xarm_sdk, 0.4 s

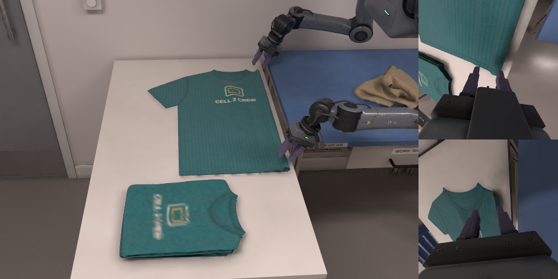R 404 -342 866, 42 0 -91, -91 1 -42, 40. L 408 275 865, 43 0 -90, -90 0 -43, 40. Base. Camera 772 1340 1845, -7 -76 -64, -100 7 2
right.set_servo_cartesian([403.8, -342.1, 866.0, -155.2, 0.1, -90.7])
right.set_gripper_position(360)
left.set_servo_cartesian([407.8, 274.8, 864.9, -154.8, -0.3, -90.0])
left.set_gripper_position(359)
base.move(0.0, 0.0, 0.0)

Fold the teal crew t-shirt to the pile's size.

right.set_servo_cartesian([423.6, -340.7, 897.3, -155.2, 0.2, -90.6])
right.set_gripper_position(411)
left.set_servo_cartesian([427.7, 273.8, 896.1, -154.8, -0.3, -90.0])
left.set_gripper_position(389)
base.move(-0.2, 0.2, 0.0)
